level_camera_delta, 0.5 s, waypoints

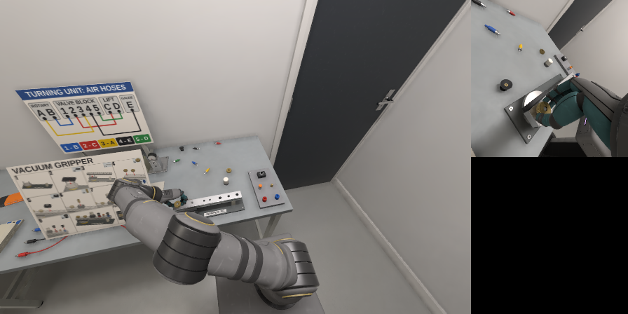R -232 583 302, 0 100 0, 89 0 45, 21, tips 14 20 104, 18 54 106, 3 54 106. Base. Camera 1518, 0 72 69, 100 0 0

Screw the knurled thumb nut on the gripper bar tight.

R498499500499449499507t500496500i500504500m500504501
